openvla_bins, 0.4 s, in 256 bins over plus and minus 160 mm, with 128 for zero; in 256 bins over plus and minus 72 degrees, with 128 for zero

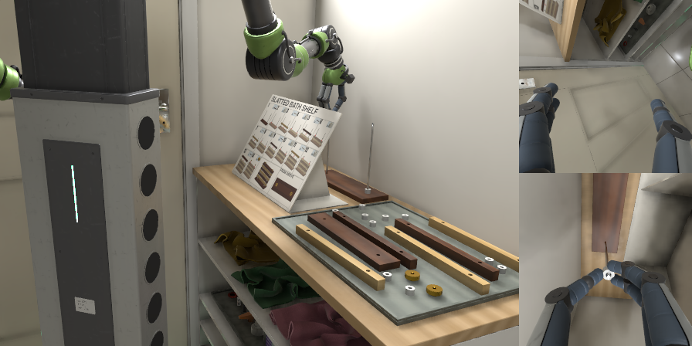R 233 -200 1596, -6 95 31, -81 13 -57, 6, tips 0 -11 145, 12 11 146, -12 14 146. L -418 13 1399, 33 43 84, -30 89 -34, 126, tips 0 75 145, 12 -74 147, -12 -74 147. Base. Camera 475, 2 -96 -28

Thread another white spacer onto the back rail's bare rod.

130 161 136 143 122 148 0 128 128 128 128 128 128 128 128 128 128 128 128 128 128 128 255 128 128 128 128 128 128 128 128 128 128 128 128
